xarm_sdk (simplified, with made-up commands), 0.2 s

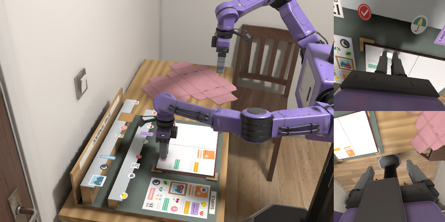R 459 -80 285, 0 0 -100, 0 -100 0, 94. L 634 231 46, 0 8 -100, 0 -100 -8, 16. Base. Camera 455 1256 919, 14 -82 -55, -98 -18 2
right.set_servo_cartesian([459.3, -79.9, 284.7, -180.0, 0.0, -0.1])
right.set_gripper_position(850)
left.set_servo_cartesian([634.1, 231.4, 46.2, -175.6, 0.0, 0.2])
left.set_gripper_position(145)
base.move(0.0, 0.0, 0.0)

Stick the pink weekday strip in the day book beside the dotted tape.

right.set_servo_cartesian([458.8, -79.9, 285.0, -180.0, 0.0, -0.1])
left.set_servo_cartesian([633.1, 231.0, 50.0, -175.6, 0.1, 0.2])
